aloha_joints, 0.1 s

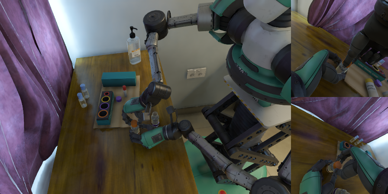R joints 88 30 -100 108 43 -94 114, 497 -80 844, 1 -1 -100, 84 -54 1, 19, tips 13 28 124, 23 62 125, 6 63 125, -10 43 56, -22 42 51. L joints 44 30 -83 103 149 53 -20, 495 -72 799, 44 -79 -43, -87 -49 0, 27, tips 15 -23 124, 23 -65 126, 7 -64 126, -10 -43 55, -22 -42 51. Torso joints 238. Base. Camera 548 428 1508, -15 -68 -72, -96 27 -6
[0.765, 0.516, -1.441, 1.799, 2.600, 0.920, -0.358, 0.28, 0.015, -0.023, 0.124, 0.023, -0.065, 0.126, 0.007, -0.064, 0.126, -0.010, -0.043, 0.055, -0.022, -0.042, 0.051, 1.543, 0.528, -1.745, 1.876, 0.757, -1.643, 1.996, 0.20, 0.013, 0.028, 0.124, 0.023, 0.062, 0.125, 0.006, 0.063, 0.125, -0.010, 0.043, 0.056, -0.022, 0.042, 0.051, 0.238, 0.000, 0.000, 0.000]

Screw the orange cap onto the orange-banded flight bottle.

[0.761, 0.510, -1.439, 1.796, 2.597, 0.934, -0.355, 0.12, 0.023, -0.051, 0.116, 0.021, -0.046, 0.119, 0.006, -0.048, 0.118, -0.010, -0.044, 0.055, -0.022, -0.042, 0.051, 1.540, 0.522, -1.744, 1.868, 0.759, -1.648, 2.004, 0.05, 0.028, 0.055, 0.114, 0.021, 0.050, 0.121, 0.005, 0.050, 0.119, -0.011, 0.043, 0.056, -0.021, 0.041, 0.051, 0.238, 0.000, 0.000, 0.000]
